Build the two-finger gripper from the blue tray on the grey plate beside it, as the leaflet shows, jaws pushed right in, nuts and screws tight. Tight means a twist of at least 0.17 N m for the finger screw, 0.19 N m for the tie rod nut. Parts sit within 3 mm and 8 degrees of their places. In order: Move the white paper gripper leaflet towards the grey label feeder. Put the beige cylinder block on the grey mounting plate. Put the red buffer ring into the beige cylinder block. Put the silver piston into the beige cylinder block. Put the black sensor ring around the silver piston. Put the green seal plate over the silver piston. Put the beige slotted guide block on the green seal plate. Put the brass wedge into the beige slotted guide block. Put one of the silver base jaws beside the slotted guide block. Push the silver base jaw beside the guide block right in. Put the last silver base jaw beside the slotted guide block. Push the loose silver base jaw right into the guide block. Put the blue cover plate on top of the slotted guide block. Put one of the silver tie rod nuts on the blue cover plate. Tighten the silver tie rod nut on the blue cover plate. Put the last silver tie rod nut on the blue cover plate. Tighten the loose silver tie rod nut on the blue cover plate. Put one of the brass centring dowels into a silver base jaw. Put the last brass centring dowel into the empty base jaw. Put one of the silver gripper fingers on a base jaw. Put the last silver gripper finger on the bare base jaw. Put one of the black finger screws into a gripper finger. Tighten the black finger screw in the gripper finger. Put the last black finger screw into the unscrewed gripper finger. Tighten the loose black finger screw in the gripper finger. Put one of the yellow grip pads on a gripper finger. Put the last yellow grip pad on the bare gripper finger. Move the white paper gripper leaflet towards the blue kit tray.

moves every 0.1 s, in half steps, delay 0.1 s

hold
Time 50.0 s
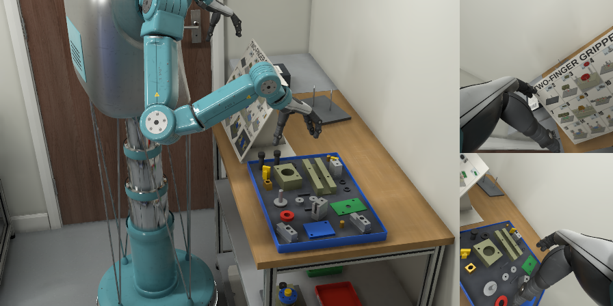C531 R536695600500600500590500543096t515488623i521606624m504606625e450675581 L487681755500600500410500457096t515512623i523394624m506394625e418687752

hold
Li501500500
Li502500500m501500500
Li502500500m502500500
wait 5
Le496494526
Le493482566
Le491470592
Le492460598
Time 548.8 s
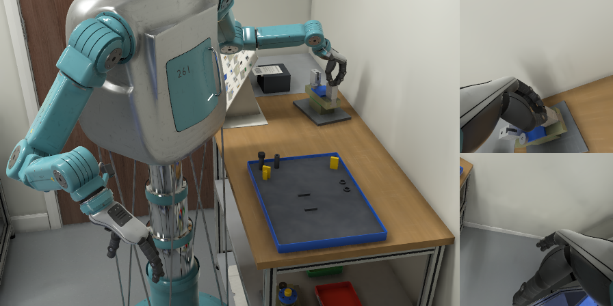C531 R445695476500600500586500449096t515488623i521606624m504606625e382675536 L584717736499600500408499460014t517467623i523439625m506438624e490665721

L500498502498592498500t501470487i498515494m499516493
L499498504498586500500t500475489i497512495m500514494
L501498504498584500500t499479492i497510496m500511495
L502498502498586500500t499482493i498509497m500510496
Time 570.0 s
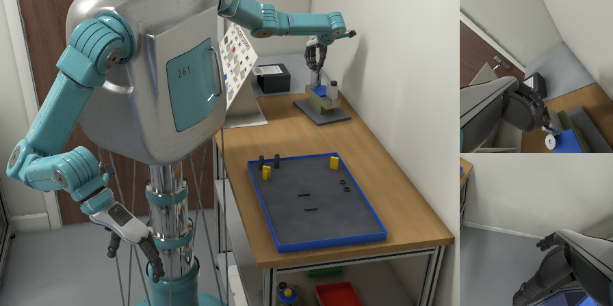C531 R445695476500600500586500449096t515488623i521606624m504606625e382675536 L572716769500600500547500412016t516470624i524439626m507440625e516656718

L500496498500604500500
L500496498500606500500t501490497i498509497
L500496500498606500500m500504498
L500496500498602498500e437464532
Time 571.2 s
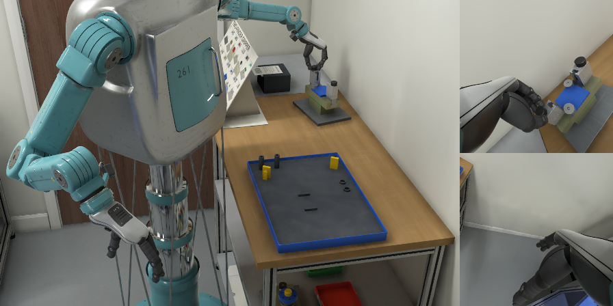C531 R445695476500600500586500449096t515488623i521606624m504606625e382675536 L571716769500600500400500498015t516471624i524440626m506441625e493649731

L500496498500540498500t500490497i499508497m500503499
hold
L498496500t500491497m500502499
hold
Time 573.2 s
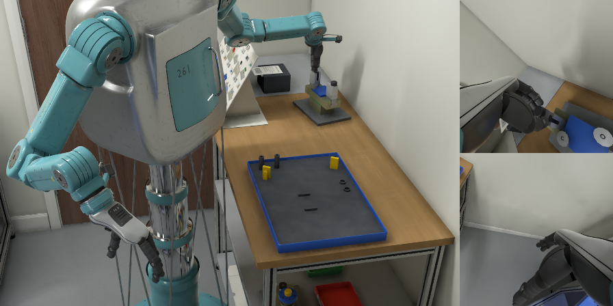C531 R445695476500600500586500449096t515488623i521606624m504606625e382675536 L572716769501600500511500401025t515474624i525435626m506434626e508663717

L500498500500420502500
L500500500500430502500m500502499
L498500500500452502500
L496498499500478502500
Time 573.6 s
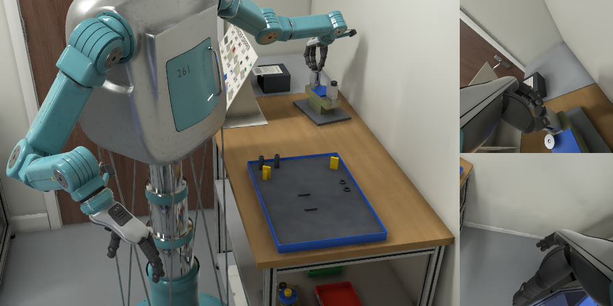C531 R445695476500600500586500449096t515488623i521606624m504606625e382675536 L572716769501600500563500422026t515474624i525435626m506433626e527654711

hold
L498500500
hold
Lt500496500i499505499m500503500
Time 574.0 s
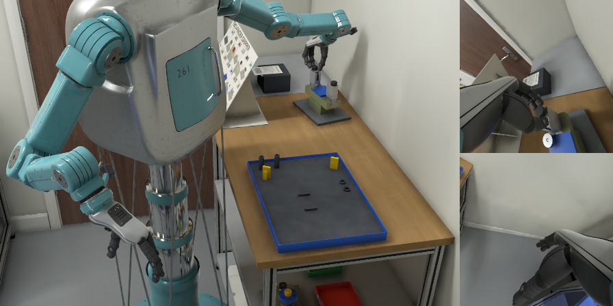C531 R445695476500600500586500449096t515488623i521606624m504606625e382675536 L572716769500600500566500425025t515474624i525435626m506434625e528653711

L500500500500504502500t500495500m500504500
L500500500500510502500t500495500i499502499m500499500
L500502500498518500500t500499500i500501500m501500500
L500502500498534500500t501489497i499507498m500506498
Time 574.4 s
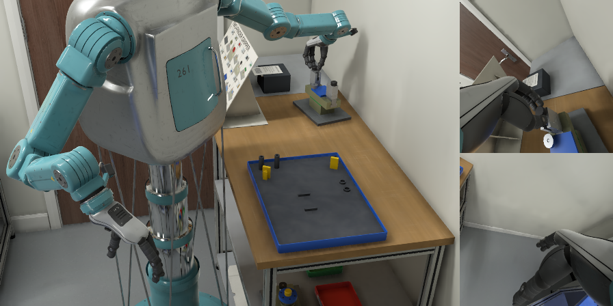C531 R445695476500600500586500449096t515488623i521606624m504606625e382675536 L572716769500600500561500421019t515470624i524437625m506435625e525655712

L498500500500564500500t503476491i498514496m500513495
L498500500500588500500t504466484i497519492m499517492e386542541
L498500500500600498500t503469486i497517493
L498500500498606500500i497517493m499515493
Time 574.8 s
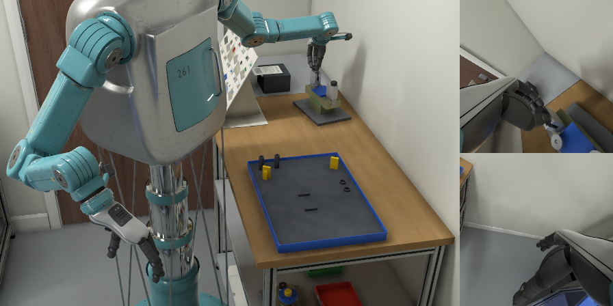C531 R445696476500600500586500449096t515488623i521606624m504606625e382676536 L572716769500600500508500400014t516467624i524439625m506438625e505663719

L498500500498608500500t502472488i497516494m499514494
L498500502498608500500t502475490i497514495m499513495e417474537
L498500502498604498500t501478492i497512496m500511496
L498502502498600498500t500483494i498510497m501509497
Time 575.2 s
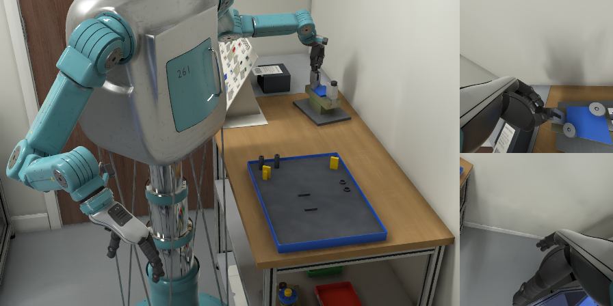C531 R445695476500600500586500449096t515488623i521606624m504606625e382675536 L571716769499600500436499423014t516467624i524439625m505438625e487659726

L500502502498592500500t500485495i499509497m501508497
L500502502498582500500t500487495m500507497
L500502502498574500500t500488496i498508497m500506497
L499502504500574500500t500487496i498508498
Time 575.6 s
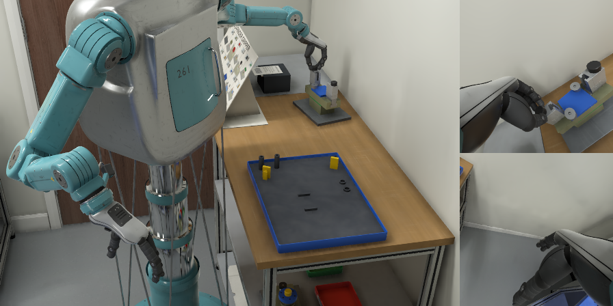C531 R445695476500600500586500449096t515488623i521606624m504606625e382675536 L571716769499600499403499475015t516469624i524439625m506438625e487651731

L501502504500576500500t500481494i498510497m499508497
L502500502500570498500t501475491i498513496m499511496
L500500500500544498500i497513495
Lt501477491
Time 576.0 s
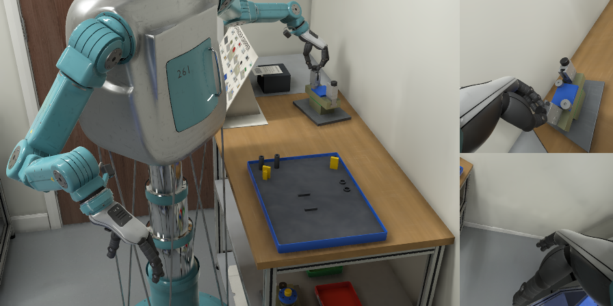C531 R445695476500600500586500449096t515488623i521606624m504606625e382675536 L571716769500600500402500520014t516468624i524440625m506438625e499650729

L500500500t501479493i497512496
Lt500481493i498511496m500509496
L502500502500500500500t500482494m500509497
Lt500483495i499510497m500508497
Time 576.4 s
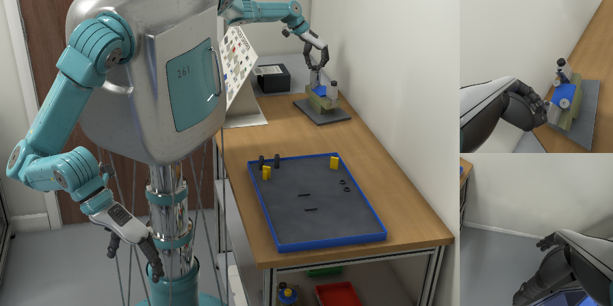C531 R445695476500600500586500449096t515488623i521606624m504606625e382675536 L571716769500600500402500521014t516468624i524439625m506438625e500650729

L500500500500498500500t500489497i499507498m500505498
L500500500500486500500t500496499i499502499m500502499
L500502502500468502500t500500499i499499500m500499500
L498502502500446502500t500501500i499498500m500499500
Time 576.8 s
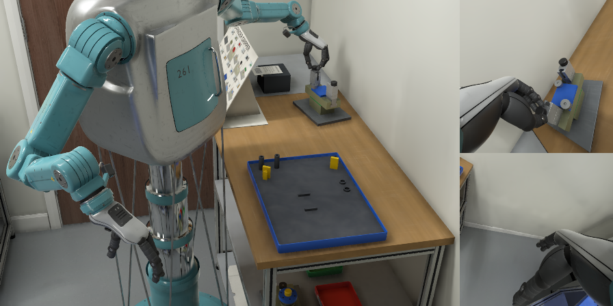C531 R445695476500600500586500449096t515488623i521606624m504606625e382675536 L571716769499600500401499510017t515470624i524439625m506437625e496651730

L498502498500430500500t500501500i500498500m500498500e436510506
L499502496500422498500t500502500i500498500m500497500e449530490
L500500498500418498500t500503500i500497500m500497500e473552470
L502498500500414498500m500497500
